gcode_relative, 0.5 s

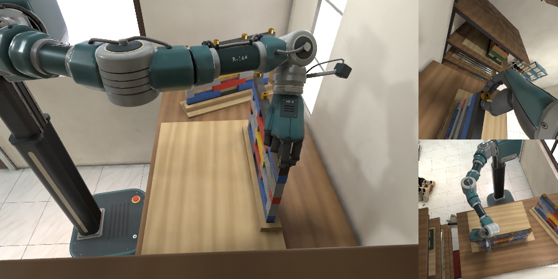R 642 -428 300, -1 -2 -100, -32 -95 2, 18, tips 15 30 124, 24 63 126, 6 64 126, -10 42 56, -22 42 51. Base. Camera 417 -797 743, 11 71 -70, 99 -17 -2

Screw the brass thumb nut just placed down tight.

G91 G1 X-1.1 Y-0.7 Z-0.2 A0.4 B0.3 C53.9 S20.6
M100 (index) 0.3 1.4 0.3
M100 (middle) 0.0 0.9 0.0
